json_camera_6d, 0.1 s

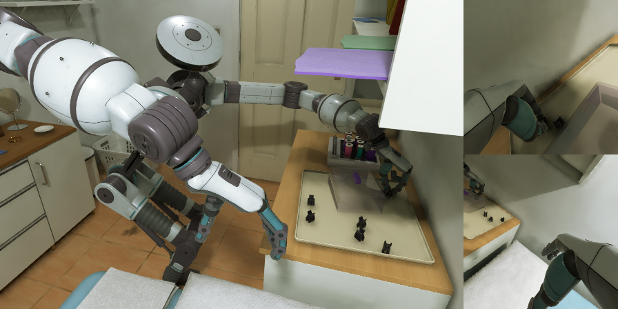R 12 159 592, 0 89 45, 98 9 -18, 119, tips 21 -14 152, 30 130 154, 6 130 155. L 611 128 1209, 0 89 45, -90 -19 38, 0, tips 21 -45 153, 24 -72 155, 8 -54 86. Base. Camera 701, 0 -89 -45
{"right": {"position": [0.012, 0.159, 0.592], "rotation": [0.201, -0.445, 0.873, 0.980, 0.091, -0.179], "gripper": 0.119, "thumb": [0.021, -0.014, 0.152], "index": [0.030, 0.130, 0.154], "middle": [0.006, 0.130, 0.155]}, "left": {"position": [0.611, 0.128, 1.209], "rotation": [-0.429, 0.408, -0.806, -0.903, -0.192, 0.383], "gripper": 0.000, "thumb": [0.021, -0.045, 0.153], "index": [0.024, -0.072, 0.155], "middle": [0.008, -0.054, 0.086]}, "base": [0.000, 0.000, 0.000]}

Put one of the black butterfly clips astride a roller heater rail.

{"right": {"position": [0.012, 0.159, 0.592], "rotation": [0.201, -0.445, 0.873, 0.980, 0.091, -0.179], "gripper": 0.119, "thumb": [0.021, -0.014, 0.152], "index": [0.030, 0.130, 0.154], "middle": [0.006, 0.130, 0.155]}, "left": {"position": [0.611, 0.104, 1.199], "rotation": [-0.429, 0.408, -0.806, -0.903, -0.192, 0.383], "gripper": 0.000, "thumb": [0.022, -0.055, 0.150], "index": [0.026, -0.060, 0.151], "middle": [0.008, -0.054, 0.084]}, "base": [0.000, 0.000, 0.000]}
